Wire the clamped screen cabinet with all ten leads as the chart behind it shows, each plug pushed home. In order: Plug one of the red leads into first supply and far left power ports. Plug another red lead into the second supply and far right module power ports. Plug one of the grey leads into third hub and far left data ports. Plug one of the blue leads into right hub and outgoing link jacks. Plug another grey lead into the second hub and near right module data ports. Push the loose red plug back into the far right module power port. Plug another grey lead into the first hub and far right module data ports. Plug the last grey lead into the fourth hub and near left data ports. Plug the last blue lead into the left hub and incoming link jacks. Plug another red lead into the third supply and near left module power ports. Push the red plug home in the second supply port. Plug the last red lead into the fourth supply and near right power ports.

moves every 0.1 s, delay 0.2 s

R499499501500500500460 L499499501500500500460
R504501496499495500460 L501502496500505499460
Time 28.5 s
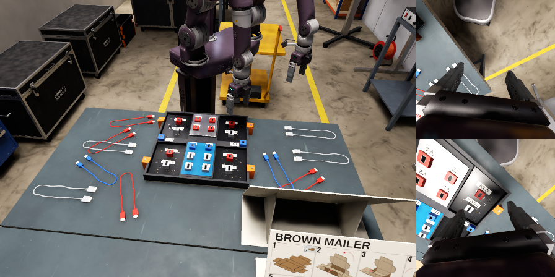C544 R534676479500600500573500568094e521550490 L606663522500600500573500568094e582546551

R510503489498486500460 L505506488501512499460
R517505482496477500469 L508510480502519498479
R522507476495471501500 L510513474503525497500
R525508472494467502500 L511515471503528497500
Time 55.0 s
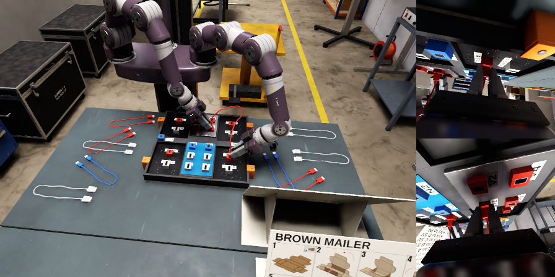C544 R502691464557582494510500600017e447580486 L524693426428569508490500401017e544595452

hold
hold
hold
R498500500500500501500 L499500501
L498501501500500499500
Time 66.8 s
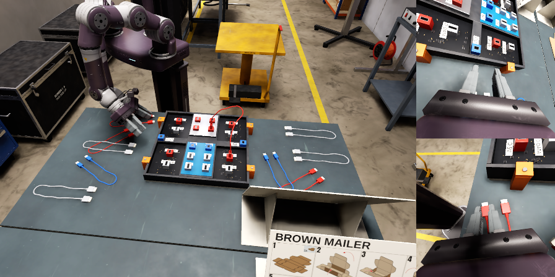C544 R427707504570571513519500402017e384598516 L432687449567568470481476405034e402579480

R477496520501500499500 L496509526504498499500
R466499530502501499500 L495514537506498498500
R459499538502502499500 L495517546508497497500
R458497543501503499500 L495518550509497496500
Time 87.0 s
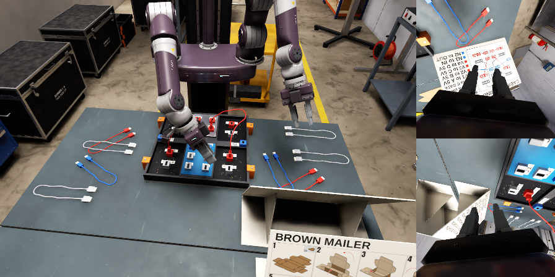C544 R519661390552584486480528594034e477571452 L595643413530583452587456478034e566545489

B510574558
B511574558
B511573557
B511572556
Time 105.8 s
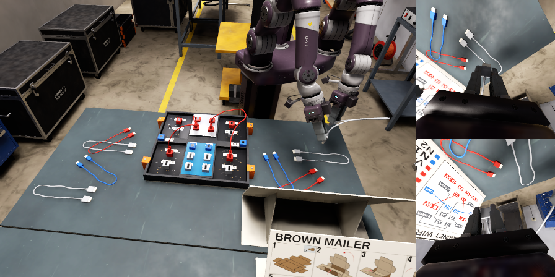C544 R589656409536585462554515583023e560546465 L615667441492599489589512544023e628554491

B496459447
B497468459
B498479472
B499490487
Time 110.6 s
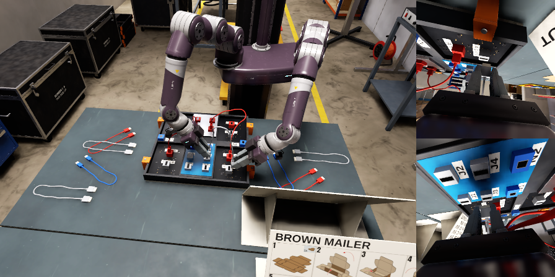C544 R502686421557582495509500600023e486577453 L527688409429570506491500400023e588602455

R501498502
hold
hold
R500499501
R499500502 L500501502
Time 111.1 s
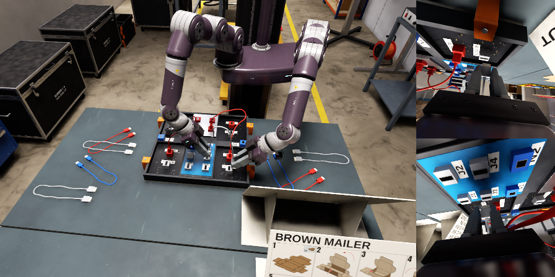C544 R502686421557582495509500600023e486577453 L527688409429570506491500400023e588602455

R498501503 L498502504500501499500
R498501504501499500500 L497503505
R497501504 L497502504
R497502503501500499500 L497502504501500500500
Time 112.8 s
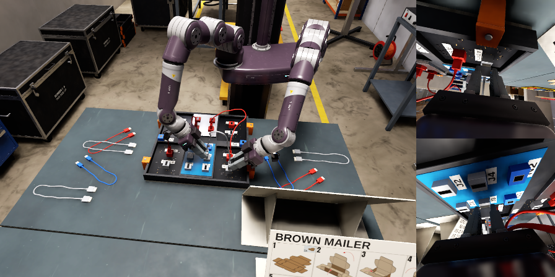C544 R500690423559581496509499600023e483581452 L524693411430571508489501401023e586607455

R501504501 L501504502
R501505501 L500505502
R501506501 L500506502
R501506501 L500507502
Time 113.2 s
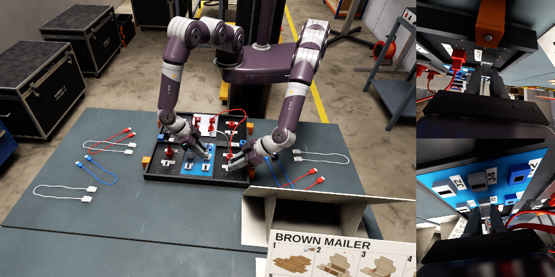C544 R500690423559581496509499600023e483582452 L524693411430570508489501401023e586607455

R501506501 L500508502
R501507501 L500507502
L500508502
R501504501
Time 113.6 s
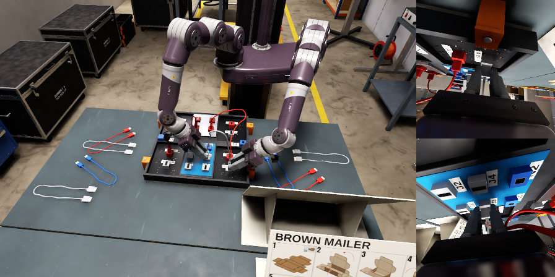C544 R500691423559581496509499600023e483583452 L524693411429570508489501401023e586608455

hold
hold
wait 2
R501501501 L501501502
R500499501500500500513 L501499501500500500513
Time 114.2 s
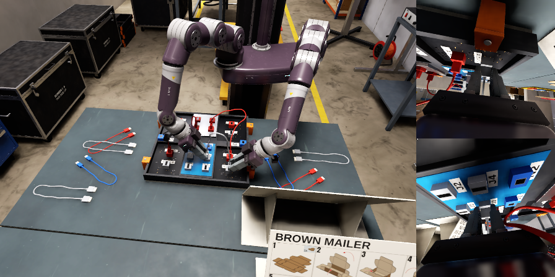C544 R500691423559581496509499600023e483583452 L524694411430571508489501401023e586609455

R500498501
hold
hold
R501497502 L502497502
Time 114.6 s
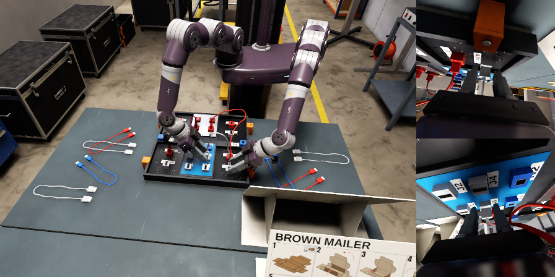C544 R499691423559581496509498600036e483582452 L524694410430570509489501401036e586608455

R498492501 L506492501
R493486501 L510487500
R490480502 L514482500
R488476502499500500497 L516478500499500500496
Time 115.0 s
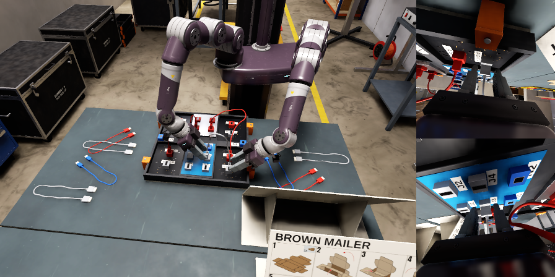C544 R498688423559581496509499600036e482580453 L526692410430570508489501401036e587605455

R489473498496500502500 L518474496498497502500
R490472495493501504500 L519473489497494504500
R490466492490502506500 L521468477493490506500
R488459491488503507500 L522463468489487506500
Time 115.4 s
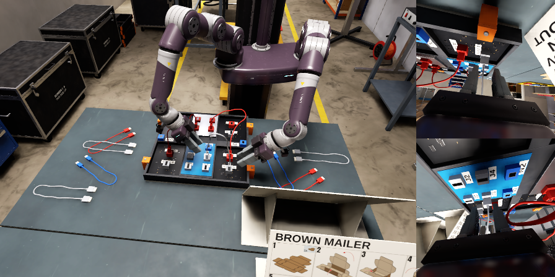C544 R493678422556582491510505599033e483571458 L533681408427568503494498400032e592594455

R486453491486503509500 L512457464486486505500
R483449490485504511500 L499453464483485504500
R482448488484504513500 L489451467482485503500
R483451487484504513500 L484453472482486502500
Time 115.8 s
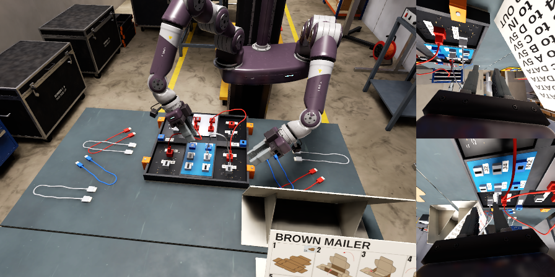C544 R487659417544585471513526596033e488555469 L538664392424560475515478404032e596583457

R488463488488503512500 L482461480486488501500
R494478490492503510500 L482472488490491500500
R498491494496502506500 L488485495494495500500
R500497498
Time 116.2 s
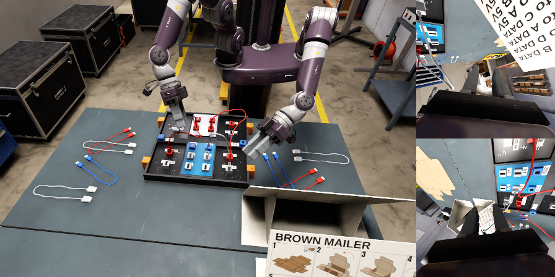C544 R481643412527584454511545589033e496545478 L530648382430551451531460414032e591575463

R501498500499500500500
hold
R501499502
hold
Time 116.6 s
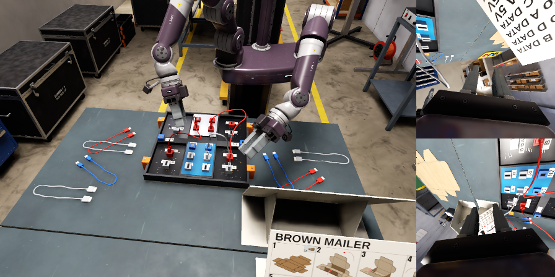C544 R481642410525584452511547588033e496545478 L529647382431550448533458415032e591575463

B501496499
B504488496
L499499501 B507480493
B509471491
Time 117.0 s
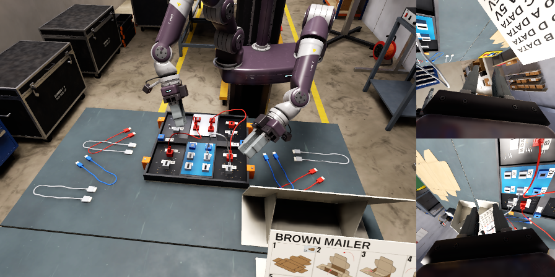C544 R479642411525584452511547588033e494545478 L527647382430550449532458415032e588575462

B511464489
B514457487
B516451485
B517445483
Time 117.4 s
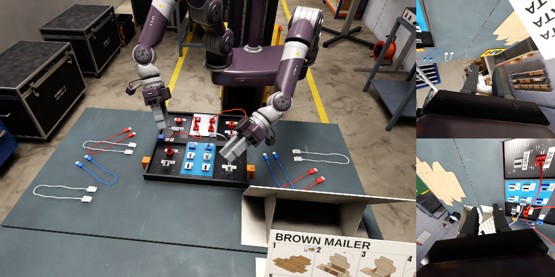C544 R460643406523584451514547587033e478545473 L507647376429550451529458414032e572575455

B518441481
B519437480
B520435480
B520434480
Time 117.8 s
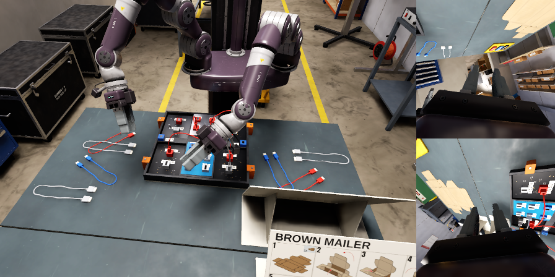C544 R430643401521584450519547586033e451545467 L475647368426550455525458413032e544575444

B520434479
B520435480
B520437480
B519441481
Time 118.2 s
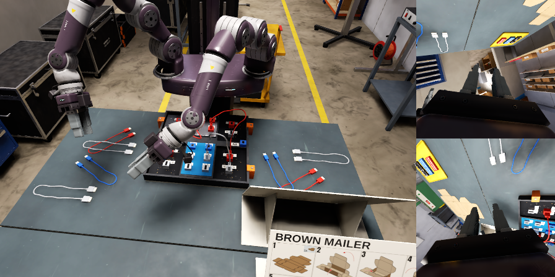C544 R395643397518584449524547585033e420545462 L438647362424550459519458411032e511575433

B517444483
B515450485
B514456486
B512463488
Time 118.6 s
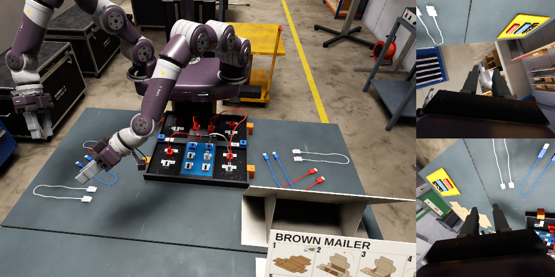C544 R365643396515584448528547584033e394545459 L406647358422550463515458410032e483575425

B509471491
B506480494
B504488496
hold
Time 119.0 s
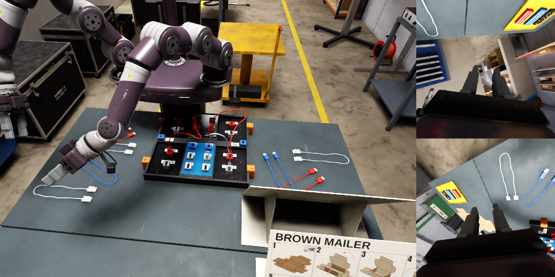C544 R348643395514584447531547583033e380545458 L389647356421550466512458410032e468574422

hold
hold
hold
hold
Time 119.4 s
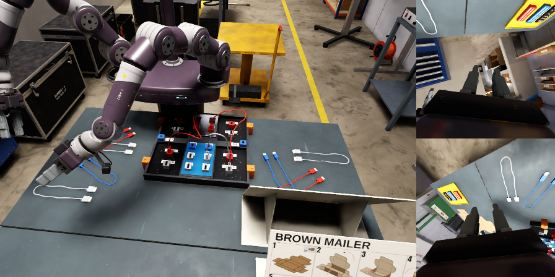C544 R348642396513584447531547583033e378545458 L388647356420550466512458410032e467575421

R499506499501501502500 L496507502505493501500
R499512496502502504500 L494516504511485502500
R498518495503503506500 L494524508516479502500
R497521495503504507500 L494529513519476502500
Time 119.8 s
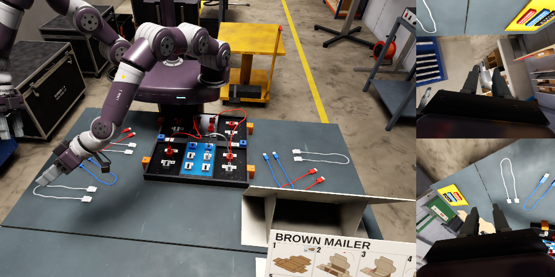C544 R347645395511585449531546583033e378546456 L386650357424552462522465409032e464576422

R497523496504505508500 L495531517521474501500
R497522497505505509500 L496530520523474501500
R498521497505504509500 L498529524524474501500
R498520498505503509500 L500527526523475502500
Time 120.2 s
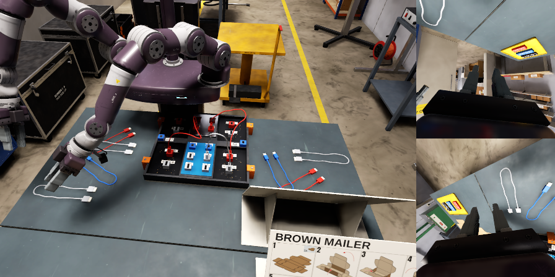C544 R345655392498589454531545584033e377549450 L383663363439564454555493417032e457580427

R498520499506503509500 L501527528524476502500
R499519500507503509500 L501525529524476502500
R498518500506503510500 L501524531525476502500
R498517501506503510500 L501522532525477502500
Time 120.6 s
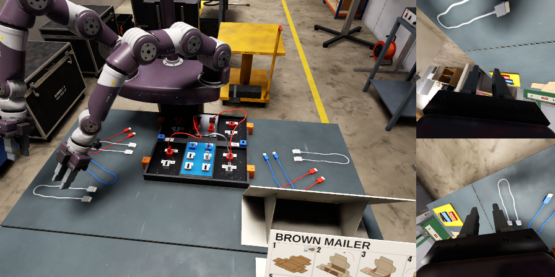C544 R344665391485591462529541587033e378554444 L383675374453578459582520446032e451583431

R500516502506503510500 L500522534526478502500
R500515502506502509500 L500521535526479503500
R500515502507502509500 L499519535527480503500
R500514503507502509500 L499518534527481503500
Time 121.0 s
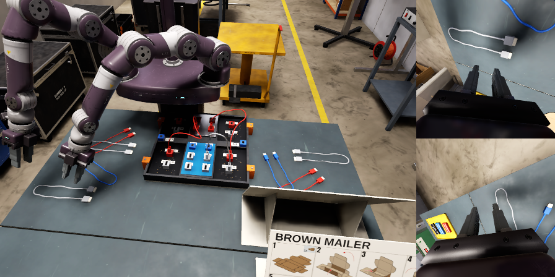C544 R343672392471591471527537589033e380559437 L383685388462589477592536488032e448587433

R501513503507501510500 L498517535528481504500
R501512504506501510500 L497515536529481505500
R501511504506501510500 L496514535529482505500
R501511505507501510500 L496513535529483505500
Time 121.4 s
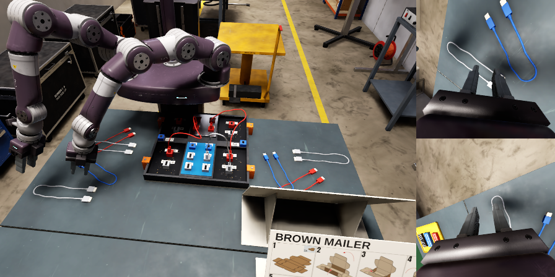C544 R342679392458589481524531592033e382564430 L382693403461592503588537530032e446592432

R502510505507501510500 L496512534530483505500
R502509505507501509500 L495511532530483506500
R502508506507500509500 L495511531530484507500
R503507506507500509500 L495509529528484507500
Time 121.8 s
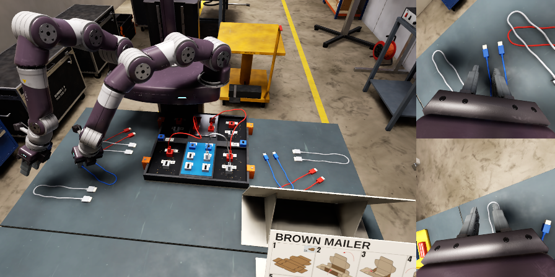C544 R342684394446583490521524595033e385571424 L380699417451582529573521565032e447600430

R503505505505500508500 L497506522522487505500
R502503504504500505500 L499503513514492504500
R502501503502500503500 L501502507507496503500
L501500502
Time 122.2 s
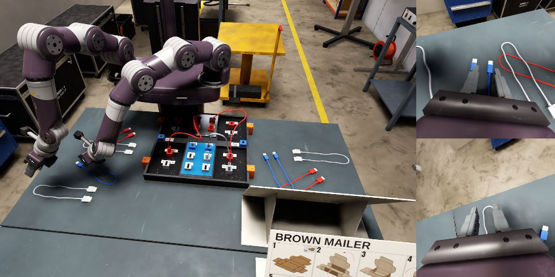C544 R343686396437578497518519597033e388576420 L377702427438566543558501582032e447608429

hold
hold
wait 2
L501499501500500500494
L500500503
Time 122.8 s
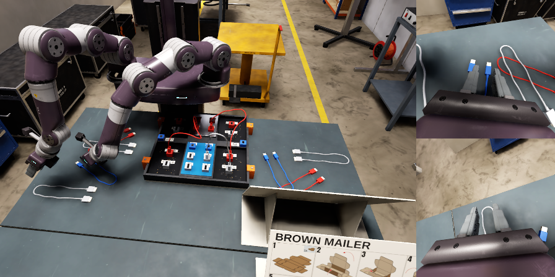C544 R343687396436577497518518597033e389576419 L377702427437564543557500582032e447609429

L499501505
L499501506
L499501506500499500500
L499501506
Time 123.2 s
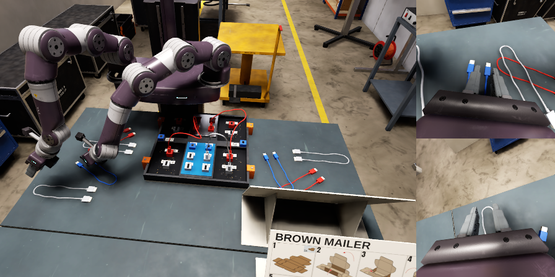C544 R343687396436577497518518597033e389576419 L377703429437564543557500582026e447610430

L499501506
L499501506500499500500
L499502504
L500503502
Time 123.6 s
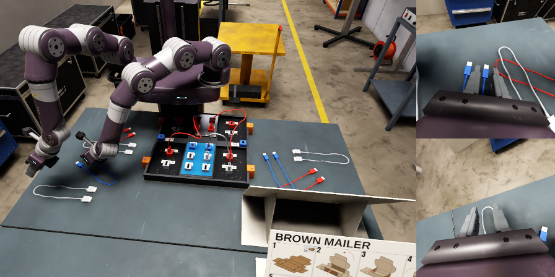C544 R343687396436577497518518597033e389576419 L376704431436564543556500583026e446610431

L501504501
L501505501
L501504501
L501503501
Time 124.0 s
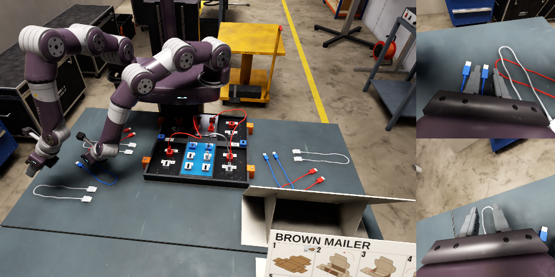C544 R343687396436577497518518597033e389576419 L376706431436564543555500583026e446612431

L501503501
L501503500
L501503500
L501503501
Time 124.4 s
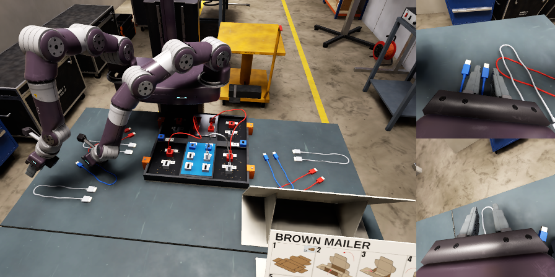C544 R343687396436577497518518597033e389576419 L376707431436564542555500583026e446614431

L501503501
L501499501
hold
hold
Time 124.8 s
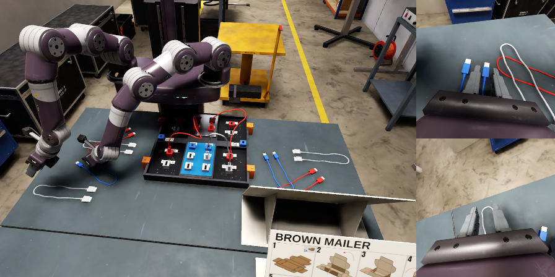C544 R343686396436577497518518597033e389576419 L376708431436564543555500583026e446614431

hold
hold
hold
L501499501500500500474
hold
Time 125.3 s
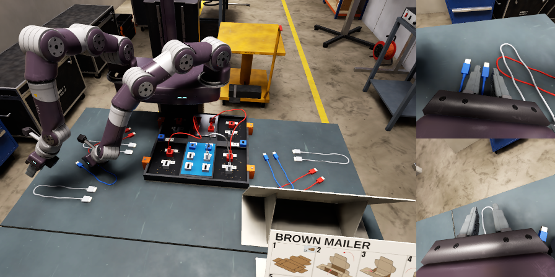C544 R343686396436577497518518597033e389576419 L376708431436564543555500583026e446614431

hold
hold
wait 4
L501492501
R502500502500500500508 L502486502
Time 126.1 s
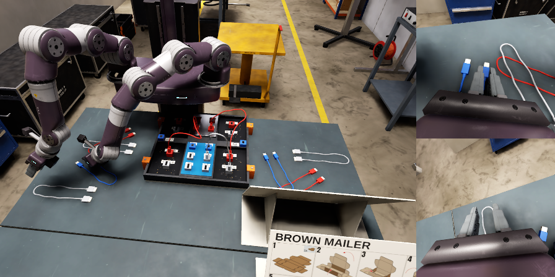C544 R343687396436577497518518597033e389576419 L376708431436564543555500583014e446614431

R510504507501501500500 L510489509501501500500
R520510514503503500500 L519495518501502500500
R529514521505504501500 L527497527502502500500
R534517526506505501500 L534497533502503500500
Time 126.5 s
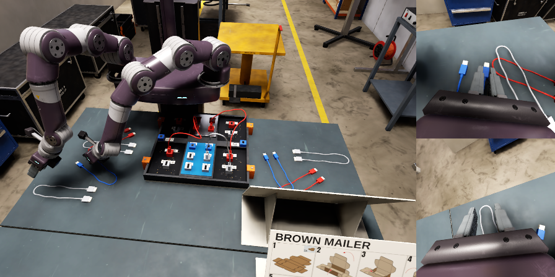C544 R347689399436577500520516597041e391577418 L379704435437564543556499583014e446608432

R535518529507504502500 L538497535
R534517529507503502500 L538496534501502499500
R533515530507502502500 L537495534500502499500
R532514530507502502500 L535494532499503500500
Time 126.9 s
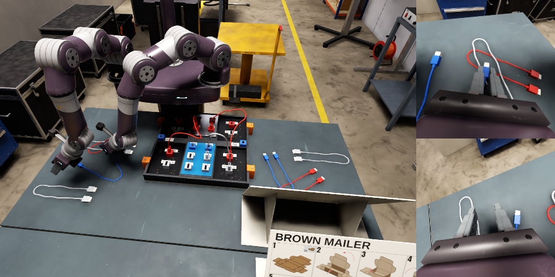C544 R361696410434574511525508596041e402584413 L394703448438564546558498582014e449600435

R525510524506501502500 L528495525
R517506517504500502500 L518496516499502500500
R509502509 L509498508
hold
